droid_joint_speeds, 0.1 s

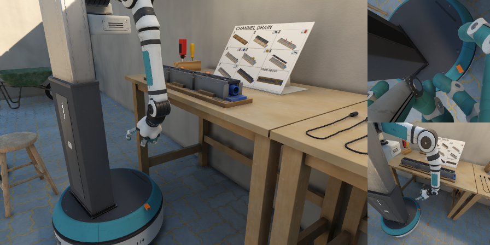R joints 92 92 79 7 50 1, 70 -295 658, 12 65 -75, -13 -74 -66, 21, tips 0 28 100, 63 -20 147, 8 11 141, -8 11 140, -63 -20 147. Torso joints 823. Base. Camera -493 -1157 1100, 65 68 -34, 72 -69 -1

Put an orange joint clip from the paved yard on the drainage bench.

[0.00, 0.00, 0.00, 0.00, 0.00, 0.00, 0.95, 0.000, 0.000, 0.000, 0.000, 0.000, 0.000, -0.015, -0.027, -0.022, 0.015, -0.022, -0.022, 0.000, 0.000, 0.000, 0.000, 0.000, 0.000, 0.00]
